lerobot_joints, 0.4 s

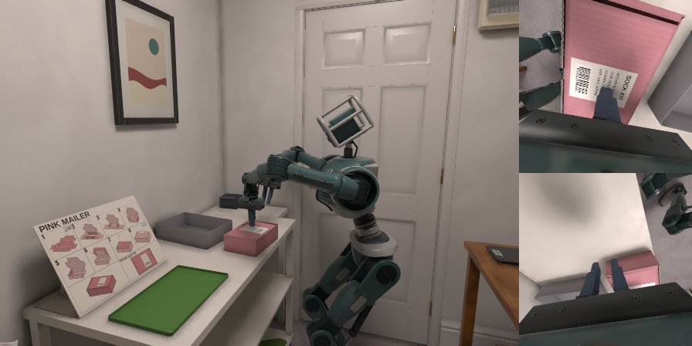R joints 110 58 -101 127 -87 79 11, 395 -193 155, 21 9 -97, -83 54 -13, 20. L joints 108 12 -113 88 -68 72 -44, 455 6 98, -3 -2 -100, 92 -40 -2, 0. Torso joints 327. Base. Camera 369 1450 574, 4 -99 -17, -100 -3 -1
{"right_j1.pos": 110.4, "right_j2.pos": 58.3, "right_j3.pos": -101.3, "right_j4.pos": 127.4, "right_j5.pos": -87.2, "right_j6.pos": 79.1, "right_j7.pos": 10.8, "right_grip.pos": 18, "left_j1.pos": 108.4, "left_j2.pos": 11.8, "left_j3.pos": -113.3, "left_j4.pos": 88.3, "left_j5.pos": -68.3, "left_j6.pos": 71.5, "left_j7.pos": -44.5, "left_grip.pos": 0, "t1.pos": 327.3, "forward.pos": 0.0, "left.pos": 0.0, "turn_left.pos": 0.0}

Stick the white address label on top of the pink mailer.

{"right_j1.pos": 111.9, "right_j2.pos": 61.6, "right_j3.pos": -102.7, "right_j4.pos": 120.6, "right_j5.pos": -82.7, "right_j6.pos": 82.1, "right_j7.pos": 1.7, "right_grip.pos": 18, "left_j1.pos": 108.5, "left_j2.pos": 14.0, "left_j3.pos": -114.6, "left_j4.pos": 94.8, "left_j5.pos": -70.2, "left_j6.pos": 68.9, "left_j7.pos": -40.7, "left_grip.pos": 0, "t1.pos": 328.2, "forward.pos": 0.0, "left.pos": 0.2, "turn_left.pos": 0.0}
